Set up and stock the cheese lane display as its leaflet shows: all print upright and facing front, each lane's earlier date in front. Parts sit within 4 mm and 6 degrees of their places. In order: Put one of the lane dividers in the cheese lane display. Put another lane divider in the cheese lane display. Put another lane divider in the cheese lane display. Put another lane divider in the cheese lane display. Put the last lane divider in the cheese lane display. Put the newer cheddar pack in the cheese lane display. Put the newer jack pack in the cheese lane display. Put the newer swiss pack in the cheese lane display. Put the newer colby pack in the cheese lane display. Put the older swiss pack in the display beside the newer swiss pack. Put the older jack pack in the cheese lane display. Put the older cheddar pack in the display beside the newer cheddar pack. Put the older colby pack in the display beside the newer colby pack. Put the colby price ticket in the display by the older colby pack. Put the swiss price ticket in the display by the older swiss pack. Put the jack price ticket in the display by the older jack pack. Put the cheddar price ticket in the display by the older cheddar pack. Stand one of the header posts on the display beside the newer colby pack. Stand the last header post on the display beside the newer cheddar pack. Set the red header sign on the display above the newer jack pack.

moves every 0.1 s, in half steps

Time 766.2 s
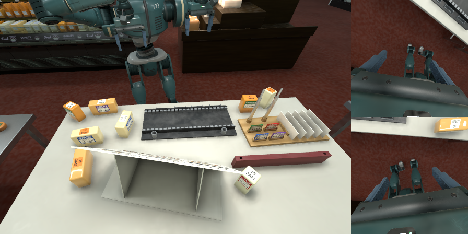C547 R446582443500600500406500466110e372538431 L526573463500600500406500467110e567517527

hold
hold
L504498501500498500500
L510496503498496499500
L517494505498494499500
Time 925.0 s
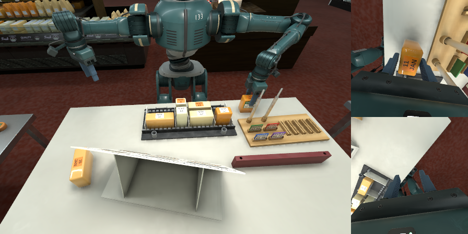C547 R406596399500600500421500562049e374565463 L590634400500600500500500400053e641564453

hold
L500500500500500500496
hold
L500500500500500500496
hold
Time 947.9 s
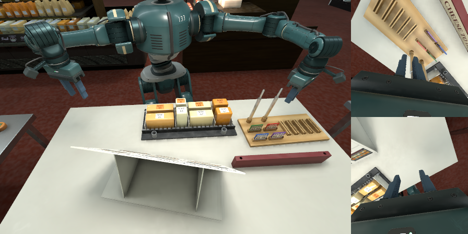C547 R405595368500600500405500532049e356565420 L614610371500600501423500436016e610561445

L485540445499422498500
L482544444498422499500
R500500500 L481546446498420499500
L481550446498422499500
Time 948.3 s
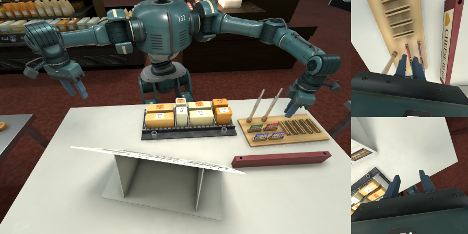C547 R405595368500600500405500532049e356565420 L610619359500600501471501404016e603565433

L482556450498430499500
L486552464498450499500
L493540483499474498500
L499522496499490498500e495504494
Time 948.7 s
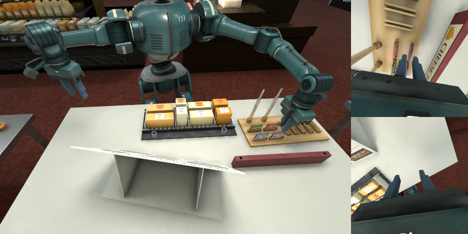C547 R405595368500600500405500532049e356565420 L607630351500600501508501400016e597570425

Le501496498
hold
hold
L500498500
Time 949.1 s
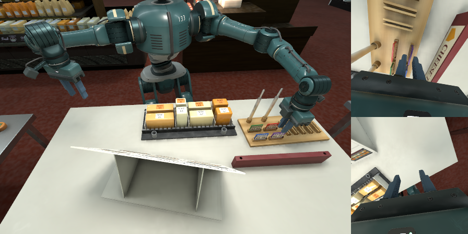C547 R405595368500600500405500532049e356565420 L608631351500600500509500400016e597570425

hold
hold
L500498500
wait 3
L497510497499500502500
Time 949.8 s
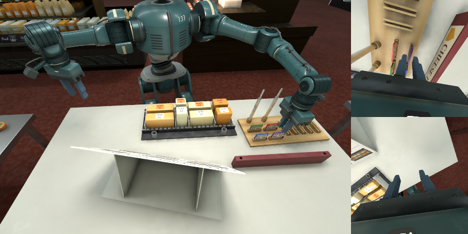C547 R405595368500600500405500532049e356565420 L608631351500600500509500400016e597570425

L494522494
L494534494499500502500
L497540497
L500536500
